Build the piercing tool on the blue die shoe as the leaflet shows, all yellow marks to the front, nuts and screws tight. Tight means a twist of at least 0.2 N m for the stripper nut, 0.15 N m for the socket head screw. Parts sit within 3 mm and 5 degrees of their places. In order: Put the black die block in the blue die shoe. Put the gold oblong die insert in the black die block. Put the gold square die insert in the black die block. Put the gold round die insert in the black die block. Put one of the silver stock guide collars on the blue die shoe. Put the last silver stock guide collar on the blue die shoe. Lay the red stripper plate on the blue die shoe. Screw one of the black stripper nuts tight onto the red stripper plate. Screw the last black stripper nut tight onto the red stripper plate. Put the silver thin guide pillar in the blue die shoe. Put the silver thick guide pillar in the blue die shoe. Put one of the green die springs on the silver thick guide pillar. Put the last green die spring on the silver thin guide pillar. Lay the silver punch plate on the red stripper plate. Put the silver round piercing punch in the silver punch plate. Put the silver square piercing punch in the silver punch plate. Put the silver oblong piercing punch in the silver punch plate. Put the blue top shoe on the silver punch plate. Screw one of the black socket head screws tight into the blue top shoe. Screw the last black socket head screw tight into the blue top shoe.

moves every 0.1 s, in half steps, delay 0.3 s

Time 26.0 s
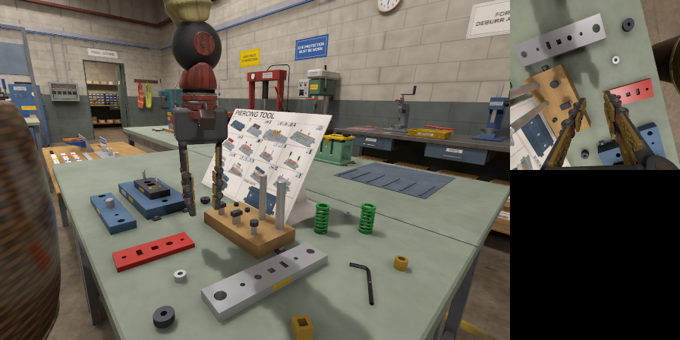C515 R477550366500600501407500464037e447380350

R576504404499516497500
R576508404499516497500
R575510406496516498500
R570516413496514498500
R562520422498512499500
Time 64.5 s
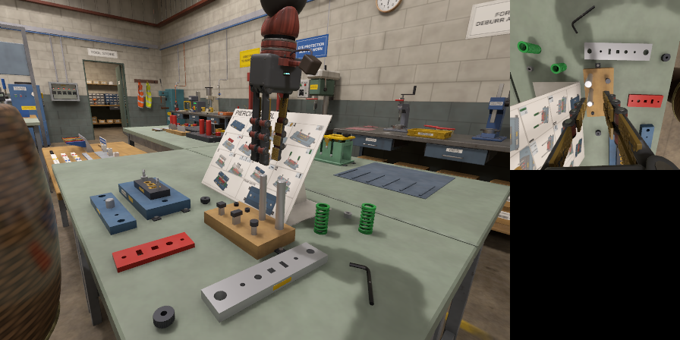C515 R511526378494600506425499434034e448382342

R610526558
R596534576
R584540584502500496500
R570550580
R561560572
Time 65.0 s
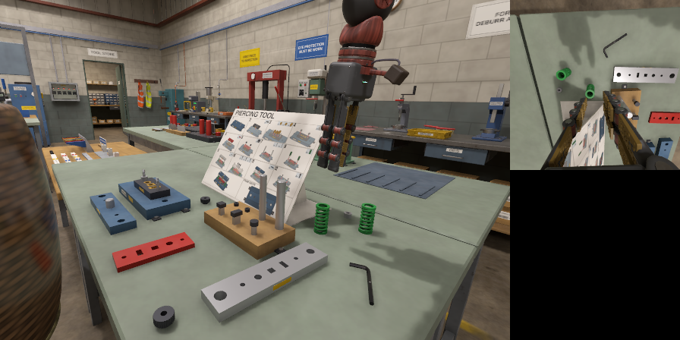C515 R545530382492599507425498434034e469400346

R545572558
R529584545
R512580529
R499566517
R494544508
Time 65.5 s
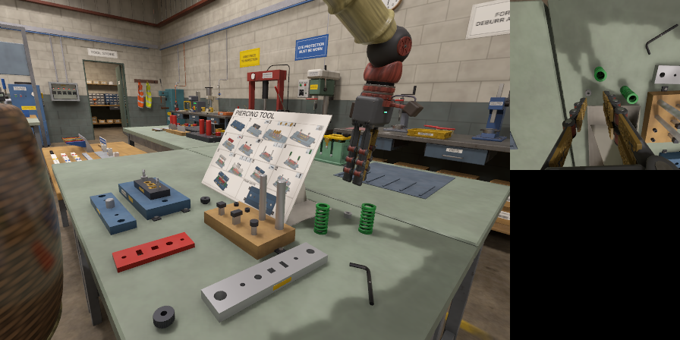C515 R564545402492599507425499434034e483427357

R492528503
R496510500
R496502498
R496498498
hold
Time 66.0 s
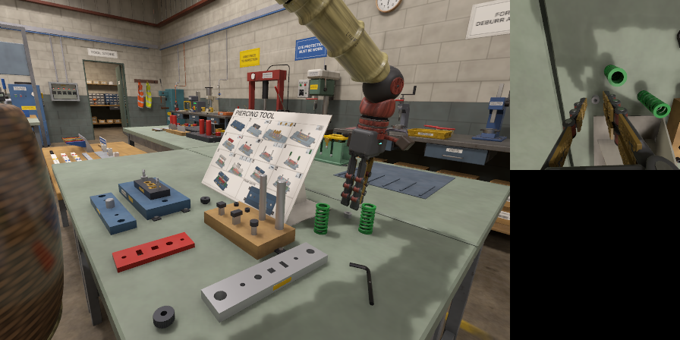C515 R565562406493599507425499434034e486442361

hold
hold
R494494499
R493494501
R493494501
hold
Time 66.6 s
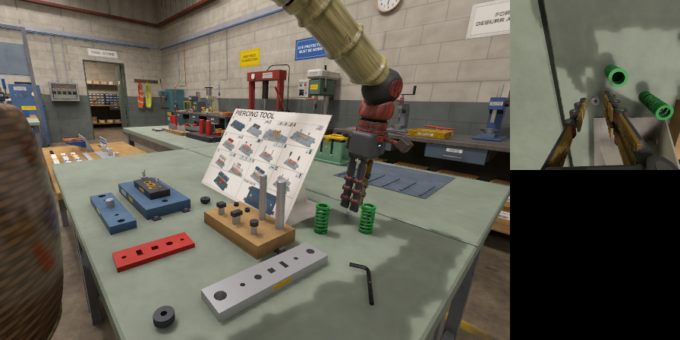C515 R565562406493599508425500434034e486442361

R496494498
hold
R496498498
R492510503
R488524508
R488530508
R491526505
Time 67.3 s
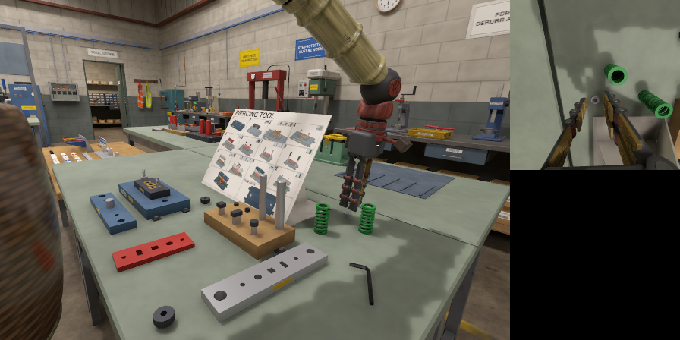C515 R565562407493599508425500434034e485442361

R495512502
hold
hold
R494496498500500500475
hold
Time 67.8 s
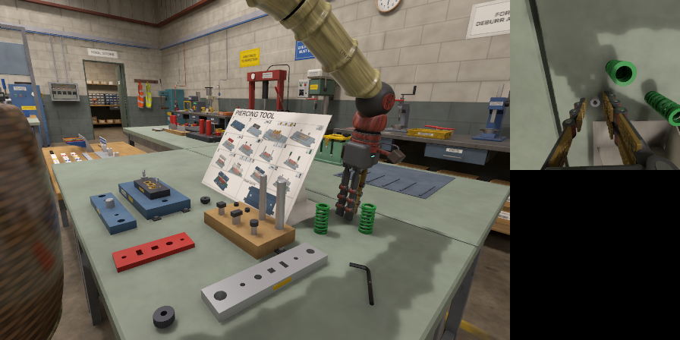C515 R563569408493599507425500434034e485447362

hold
hold
hold
hold
hold
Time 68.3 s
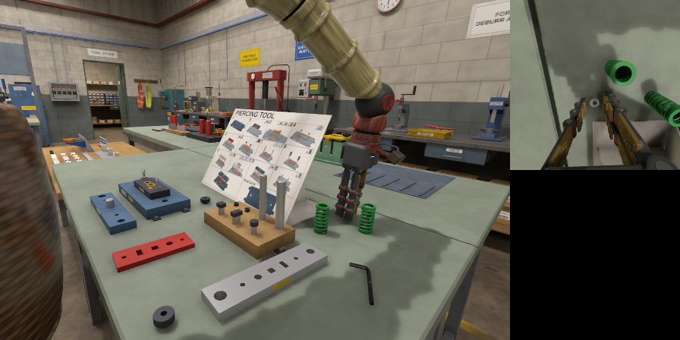C515 R563569408493599507425500434031e485447362

hold
hold
hold
R496484498
R500472496
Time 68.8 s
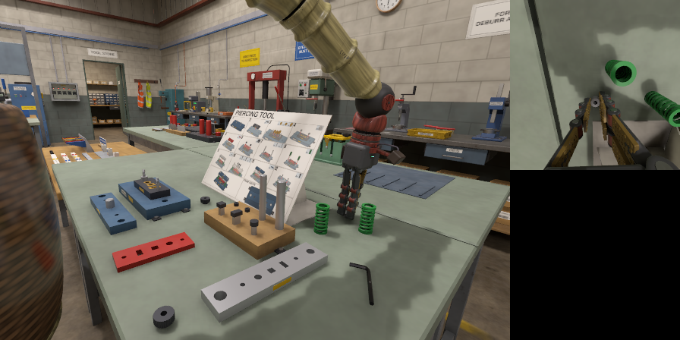C515 R563569408493599507425500434017e485447362

R502456494
R502444490
R505422489
R502408481
R489398469
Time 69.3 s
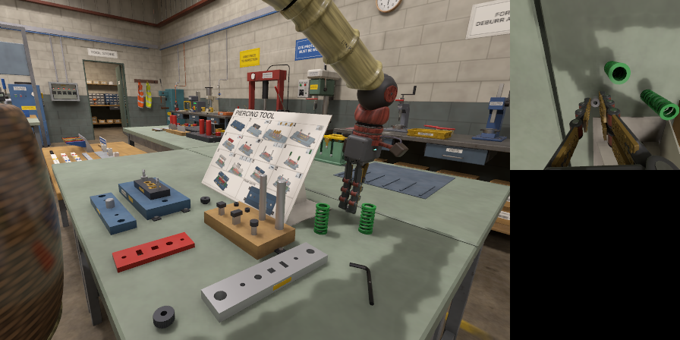C515 R564563408493599508425500434017e485443362

R473400456
R456410444
R443428436
R433448432
R431460433
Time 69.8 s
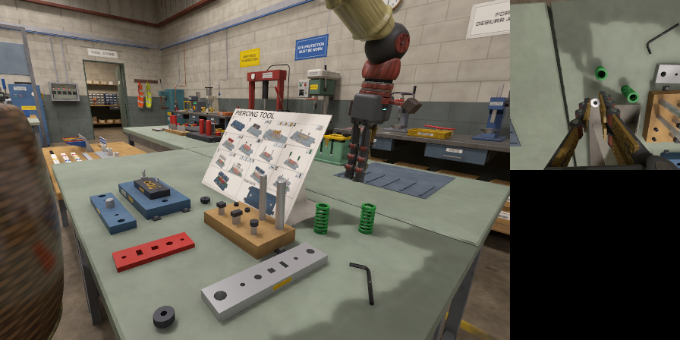C515 R562539400494599508425501434017e481422356

R425470437
R418472443
R402476454
R389478463
R378482480
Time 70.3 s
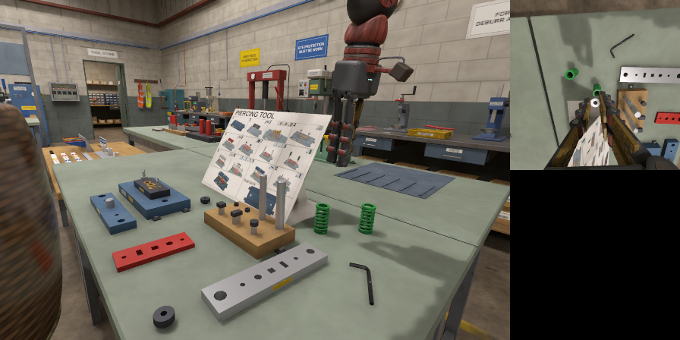C515 R544527382494599508425501434017e469398346

R373486497
R371496516
R374502529
R378506541
R382508552
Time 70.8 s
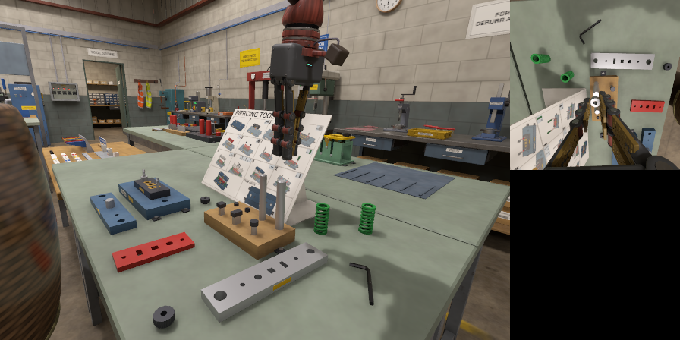C515 R513523376494600508425501434017e450381340

R385510559
R388512563
R389514565
R390514568
R390514568503500503500
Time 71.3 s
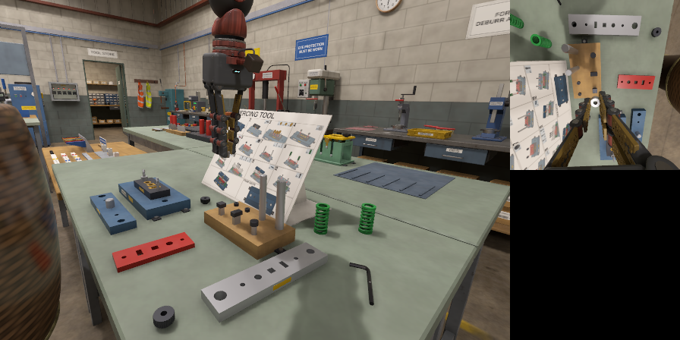C515 R481525389494600507425500434017e433374345

R390514568
R393520567
R398526565
R409536559
R425544548
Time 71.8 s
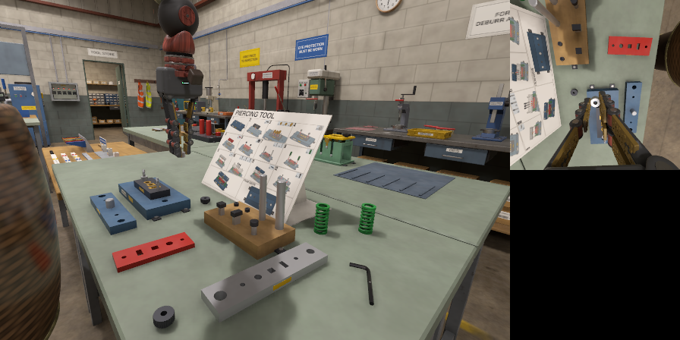C515 R452530407494600507425500434017e421374354

R452550530
R479550513
R495538502
R499522497
hold
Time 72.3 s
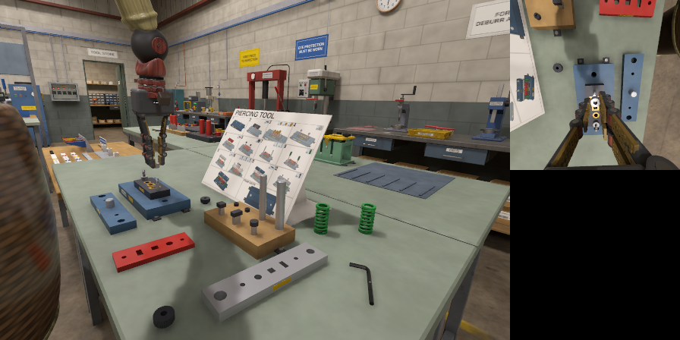C515 R432542420493600507425499434017e415380367

hold
hold
R501498498
hold
R505500498
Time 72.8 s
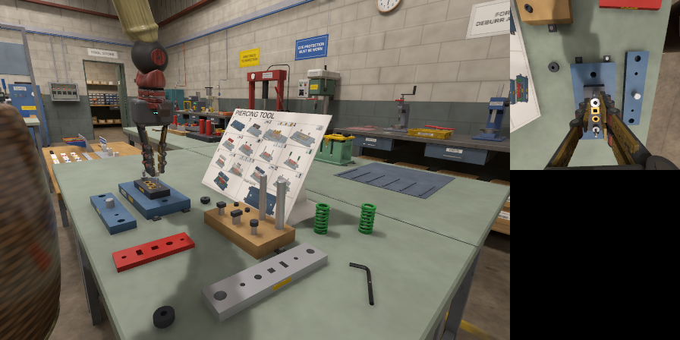C515 R432547420493599507425500434017e416384370

R506500496
hold
hold
hold
R501498498
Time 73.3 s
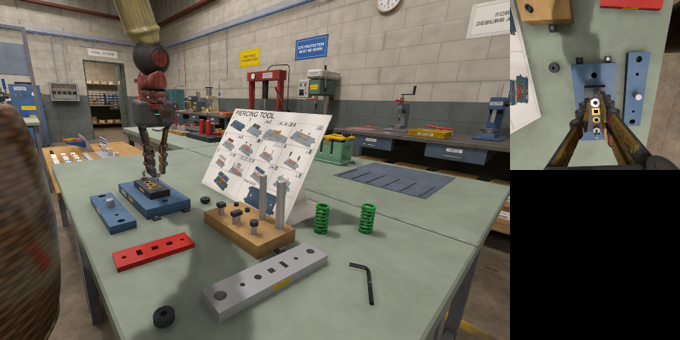C515 R433547420493599507425499434017e417385371

R500502500
R500504500
R499504497
R499502497
hold
R502500496
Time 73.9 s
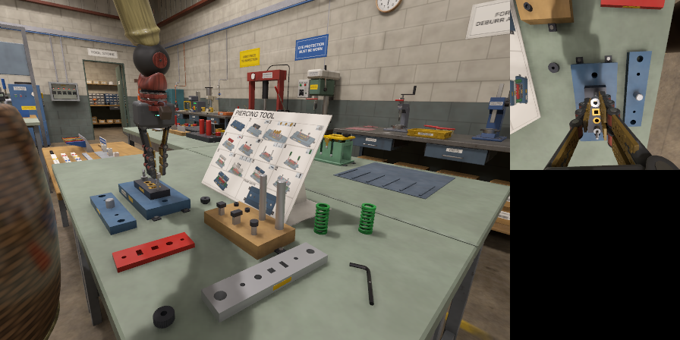C515 R433548420493599507425500434017e417386371

R502502496
R501504498
R501504498
R499506497
R500506496
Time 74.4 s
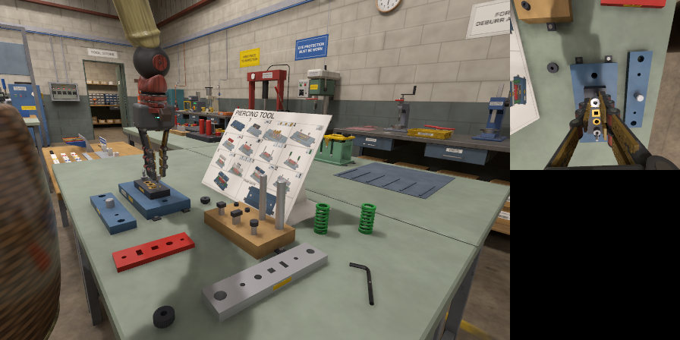C515 R433550420493599507425500434017e417386372

R502508496
R502508496
R501506498
R499506497
R499506497
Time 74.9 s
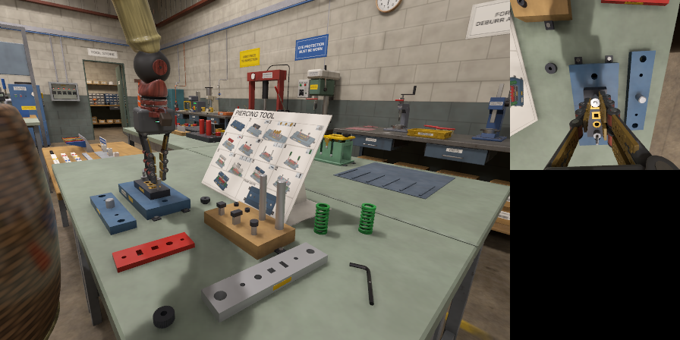C515 R433552420493599507425499434017e418388373

R502506496
R502506496
R501508498
R501508498
R499506497
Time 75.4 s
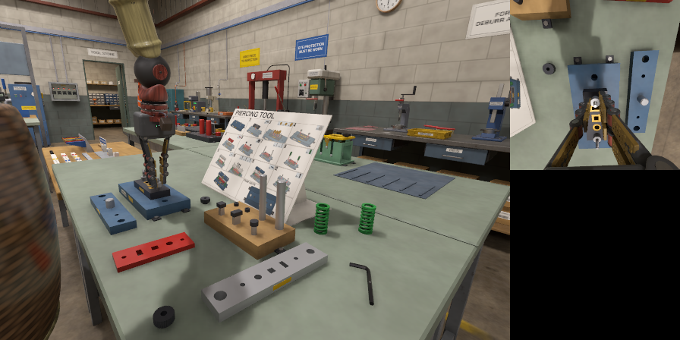C515 R433555420493599507425500434017e418390375

R500504496
hold
R502496496
hold
hold
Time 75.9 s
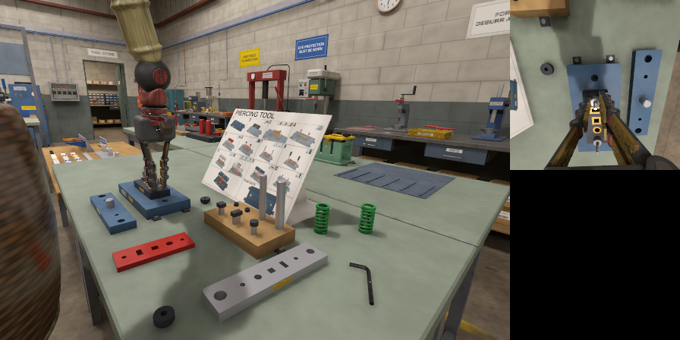C515 R433557420493599507425500434017e419392376

hold
hold
hold
R499498497500500500511
hold
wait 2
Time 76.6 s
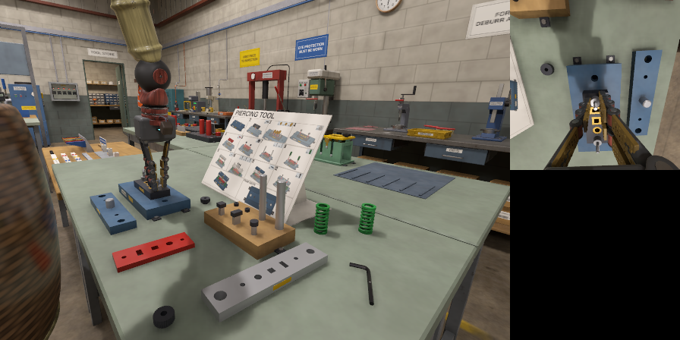C515 R433557420493599507425500434017e419392376

hold
hold
R502496496
hold
hold
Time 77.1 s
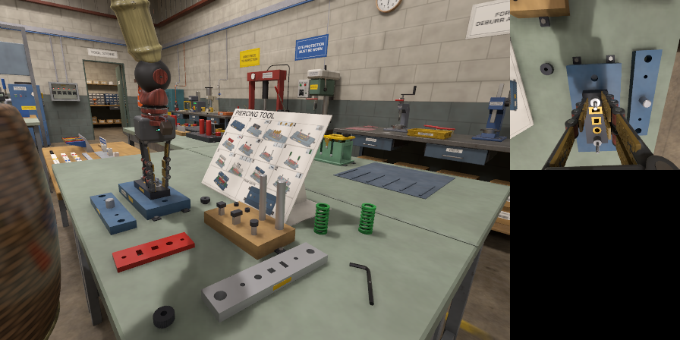C515 R433557420493600507425499434028e419392376

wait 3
R500496496
hold
R499496497
hold
hold
R500488496
R501476494500502500540
R505464483500510500540
R512460468499520502540
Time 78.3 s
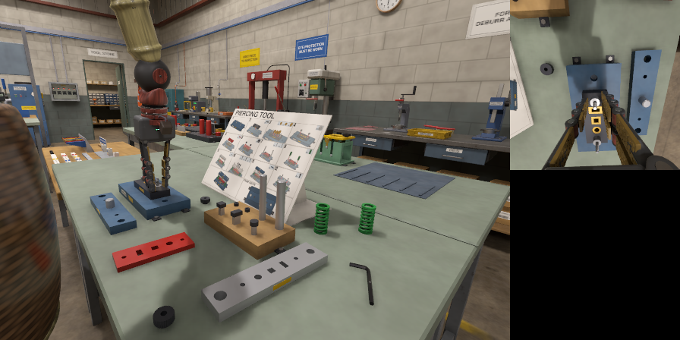C515 R433557420493600507425499434028e419392376

R520470443497540503540
R527484422493560501540
R531496409491574501540
R531504407491582501534
R531510407493584501500
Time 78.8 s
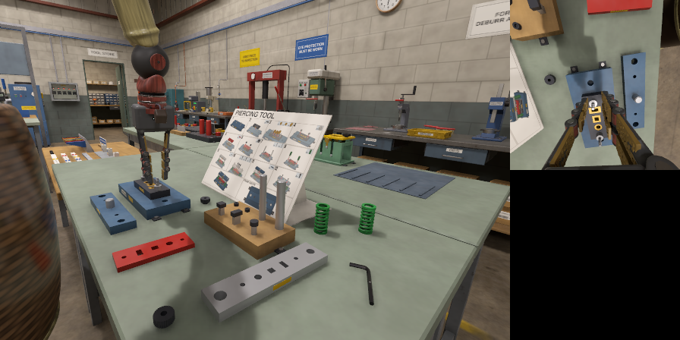C515 R435549413494600507415498448030e419385369

R529514408493586501500
R530516406492586499500
R530522404493584497500
R530528410494576498500
R527532418494566498500
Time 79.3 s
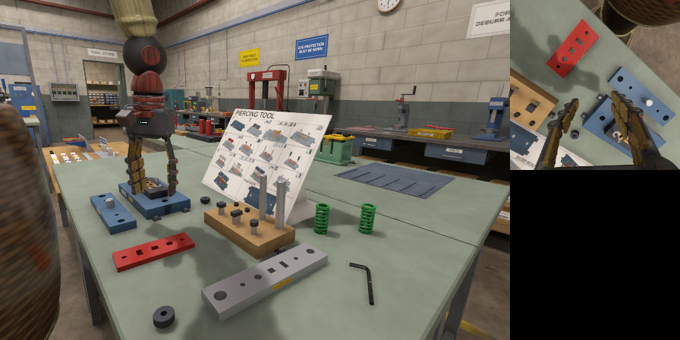C515 R443551389496600504402496521071e426381361

R520538433496548498500
R513542454499532497500
R506534472499516497500
R499524487
R499512497
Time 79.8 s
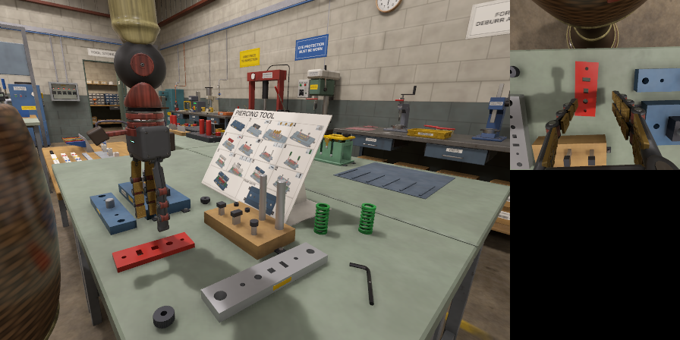C515 R451559368499600501435499576071e439386356

hold
hold
R499498497500502500500
hold
R498498499
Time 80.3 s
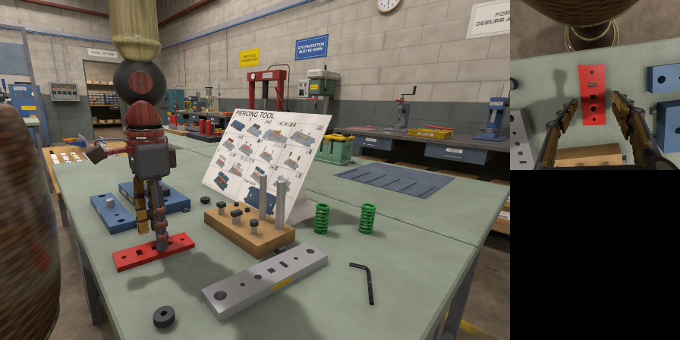C515 R452564364500600500440500580071e442391356

R497500497
R497508492
R498518488
R498522490
R498518495501498498500
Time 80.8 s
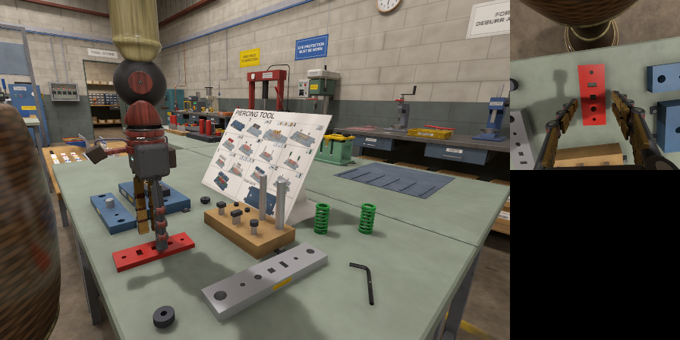C515 R452564364500600500441500581071e443391357

R499510497
hold
hold
R499496497500500500473
hold
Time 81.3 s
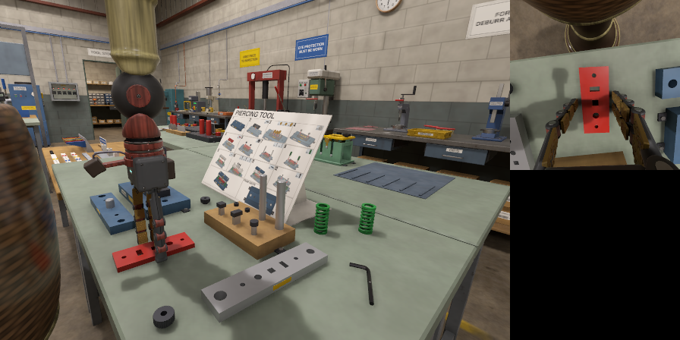C515 R451570362500600500440500580071e443396356

hold
R498498499
hold
hold
hold
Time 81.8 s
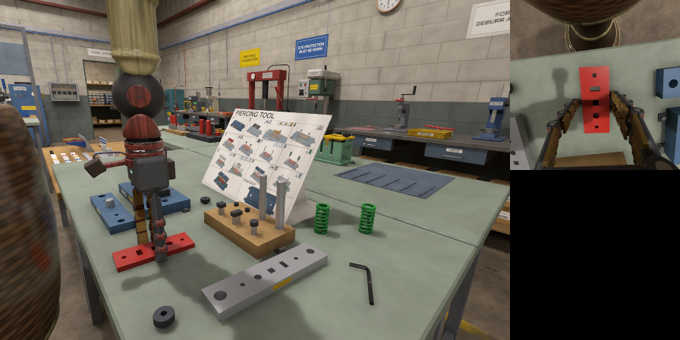C515 R451570362500600500440500580066e443396356

hold
hold
hold
hold
hold
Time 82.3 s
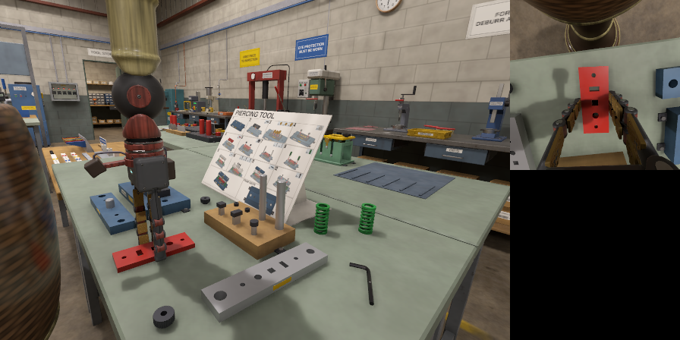C515 R451570363500600500441500580056e443396356

R498498499
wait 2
R496488498
R496476500
R496456505500498500500
R493436512500494500500
R484426532500480500500
R477426553500468500500
R470440564500460500500
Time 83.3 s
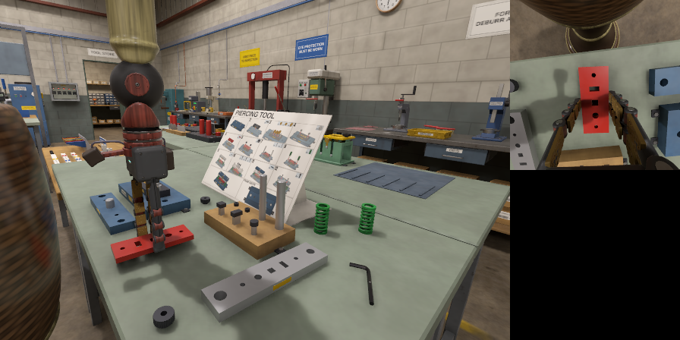C515 R451563363500600500440501580056e443392357

R470454570501454503500
R468460575501446503500
R463460586500434500500
R457464599501424498500
R456470607501418498500
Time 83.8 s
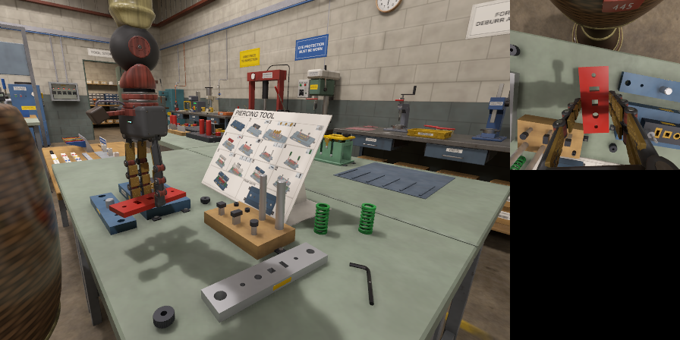C515 R444548379500600500416500554056e437376368

R453476608500416500500
R455480609502418501500
R458484608502422501500
R460492598502430501500
R464502585502442501500
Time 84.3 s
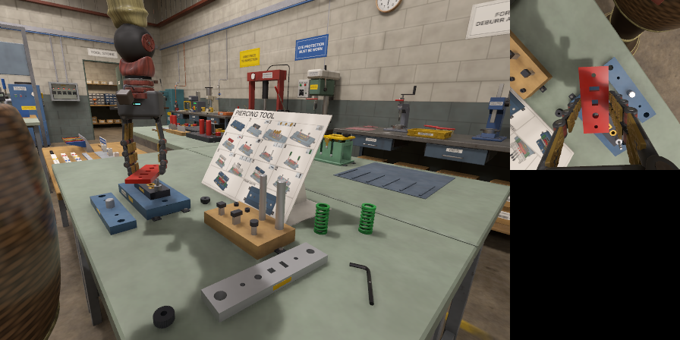C515 R432542407501600499401501484056e421372378

R473516562502460501500
R483524539502476501500
R495522517504488502500
R500514504
Re507512520
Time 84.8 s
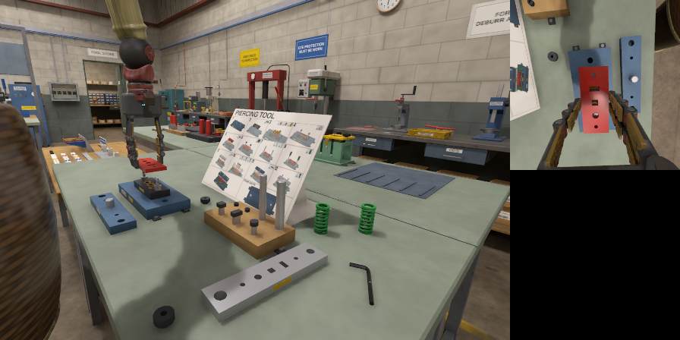C515 R423544429501600499423500436056e411377389

hold
hold
hold
hold
R502494496
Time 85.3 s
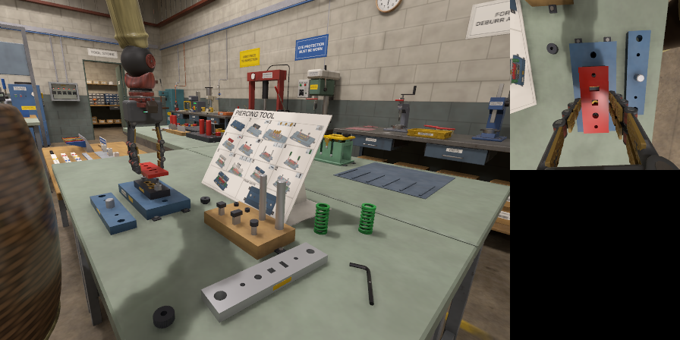C515 R423548431500600501425500434056e412380393

R502494494
hold
R502492496
hold
hold
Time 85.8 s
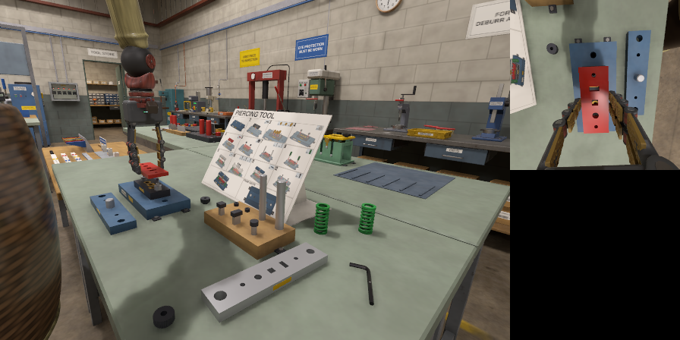C515 R423548431500600501425500434056e412380393

hold
R501496498
R502500496
R502502496
hold
R499498497
R500498496
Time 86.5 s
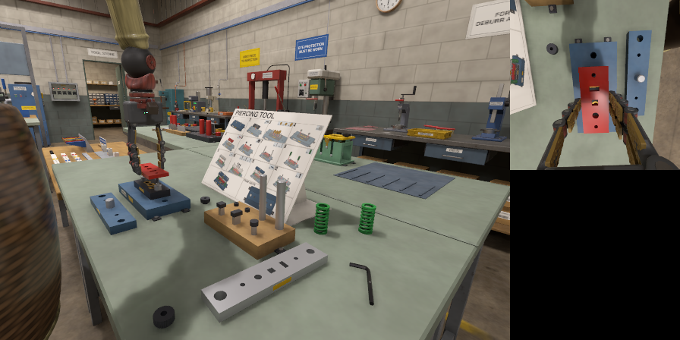C515 R423549431500600500425500434056e412381393

R500498496
R501498498
R501500498
R502502496
R502504496500500500500
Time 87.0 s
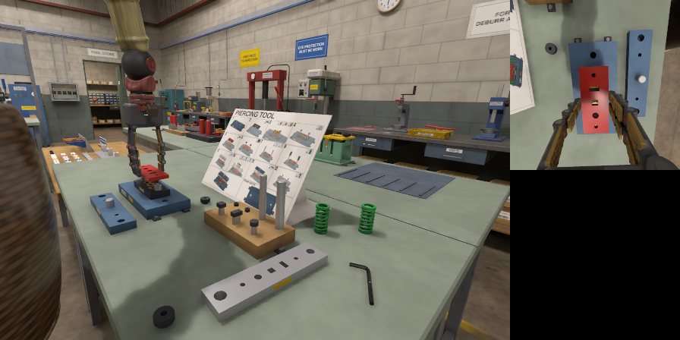C515 R423550431500600501425500434056e413382394

R501504498
R499504497
R499504497
R500504496
R502504496
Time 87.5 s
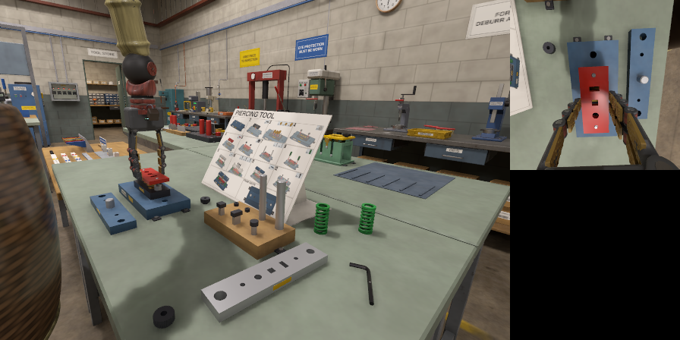C515 R423552431500600500425500434056e413384395

hold
hold
hold
R499498497500500500510
R499498497500500500509
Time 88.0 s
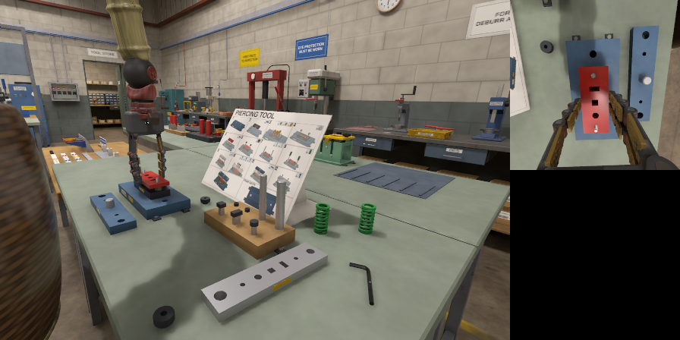C515 R423555431500600500425500434056e414386397

hold
hold
hold
hold
R502496496
hold
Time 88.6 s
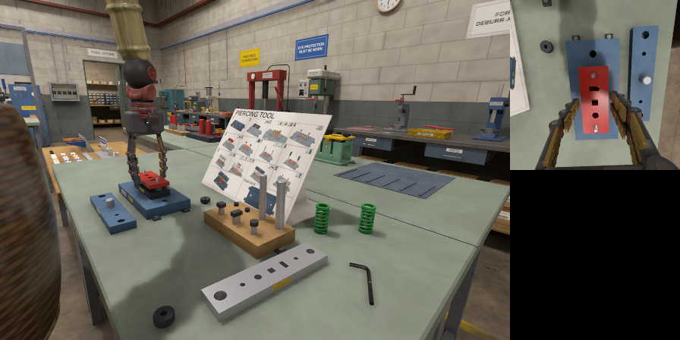C515 R423555431500600500425500434065e413386397

hold
R501486498500500500477
R503472497500498500500
R518458495500490500500
R539454491500478500500
R571460487500458500500
R600474484500440500500
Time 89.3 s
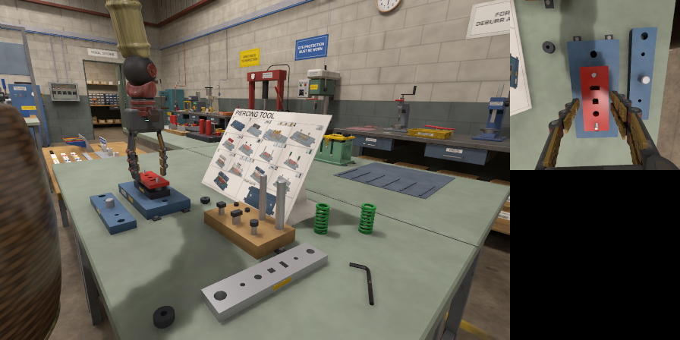C515 R423552431500600500425500434065e413384395

R618490483498424499500
R623506483499418497500
R608532486501428498500
R587554485499446497500
R555564489499468497500
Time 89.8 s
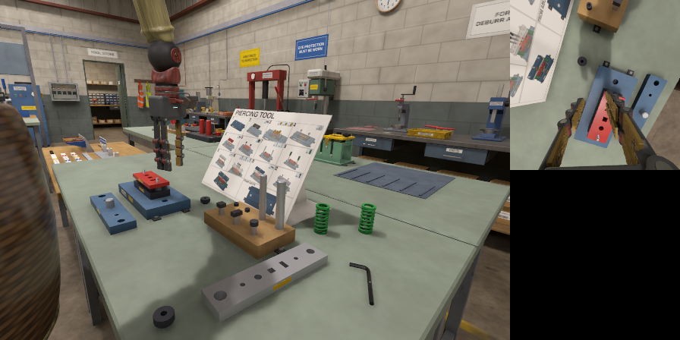C515 R444545428499600500462500408042e425380387

R527562494501484498500
R508546497
R499528497
R499510497
R499502497501500498500
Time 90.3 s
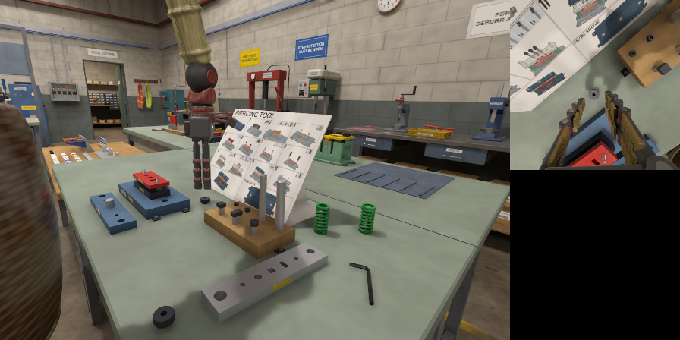C515 R464557426499600500504500400042e441392390

hold
hold
hold
hold
R498512499
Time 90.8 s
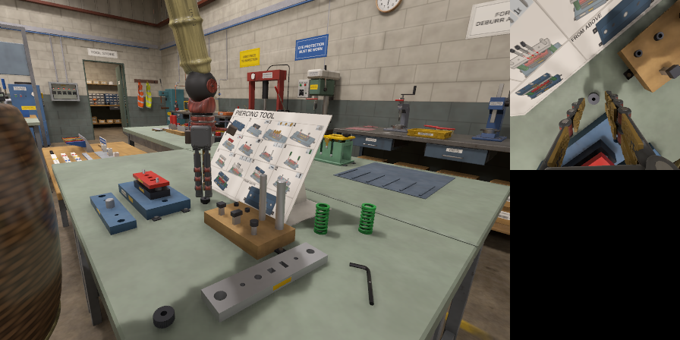C515 R464562426500600500505500400042e442396391

R497528501
R497532501
R500524500
R501512498
hold
hold
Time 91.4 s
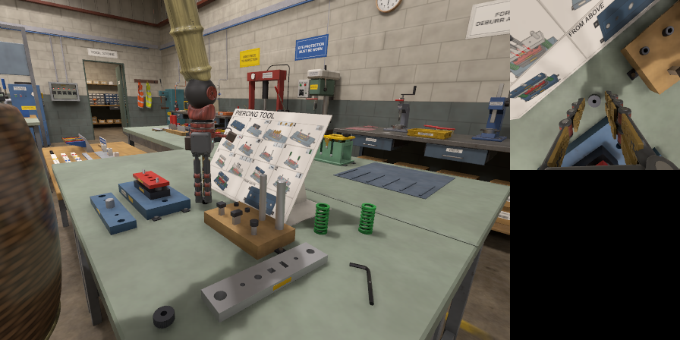C515 R464568426500600500505500400042e443400394

R500496496500500500474
hold
hold
hold
hold
